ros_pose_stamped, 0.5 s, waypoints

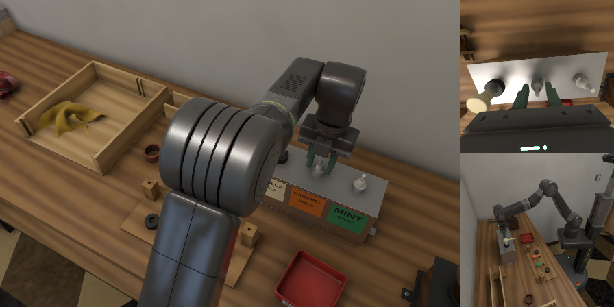R 674 165 167, -1 0 -100, 32 -95 0, 34. Camera 184 -73 805, 44 48 -76, 73 -68 -1
pose: {position: {x: 0.6738, y: 0.1654, z: 0.1672}, orientation: {x: 0.987, y: 0.162, z: -0.003, w: 0.000}}
gripper: {position: 0.0337}

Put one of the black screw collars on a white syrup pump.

pose: {position: {x: 0.6730, y: 0.1655, z: 0.2063}, orientation: {x: 0.987, y: 0.159, z: -0.001, w: -0.002}}
gripper: {position: 0.0577}
